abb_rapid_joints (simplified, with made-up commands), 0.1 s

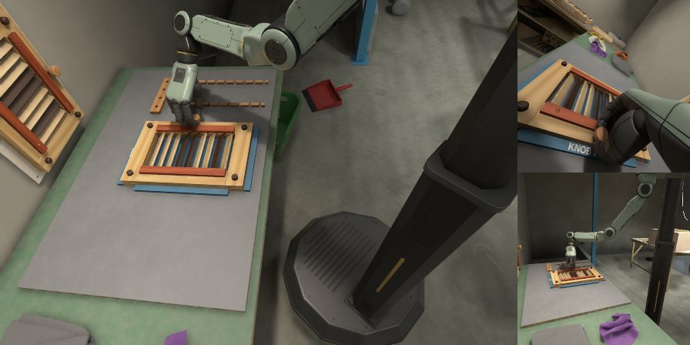R joints -8 30 57 37 -97 -104, 579 195 74, -2 2 -100, -40 91 3, 23, tips 19 34 148, 31 76 150, 8 76 150, -13 48 79. Torso joints 772. Base. Camera -122 488 746, 48 -34 -81, -68 -72 -10
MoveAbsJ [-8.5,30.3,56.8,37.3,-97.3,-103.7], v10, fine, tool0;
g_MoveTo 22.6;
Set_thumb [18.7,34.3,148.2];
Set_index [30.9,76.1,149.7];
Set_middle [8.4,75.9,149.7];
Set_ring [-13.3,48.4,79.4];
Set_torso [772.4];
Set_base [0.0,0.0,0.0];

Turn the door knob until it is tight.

MoveAbsJ [-7.2,22.5,69.5,38.6,-89.9,-86.3], v600, fine, tool0;
g_MoveTo 5.7;
Set_thumb [20.7,50.3,144.2];
Set_index [29.7,67.8,147.8];
Set_middle [7.4,68.9,146.7];
Set_ring [-13.3,48.1,75.9];
